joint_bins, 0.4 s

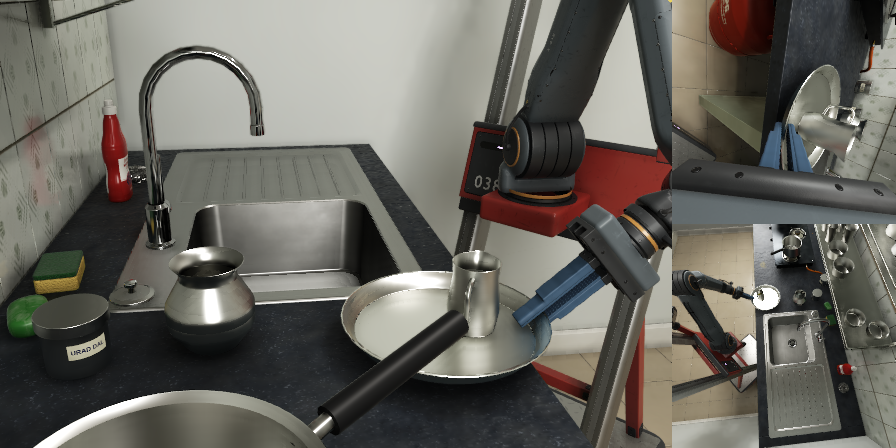R joints -51 18 129 -64 56 50, 508 202 33, 57 -48 -66, 51 -42 75, 11. Torso joints 503. Camera 1209 507 451, -68 -64 -36, -69 73 0

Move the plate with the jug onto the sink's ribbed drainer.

137 114 140 131 133 127 0 128
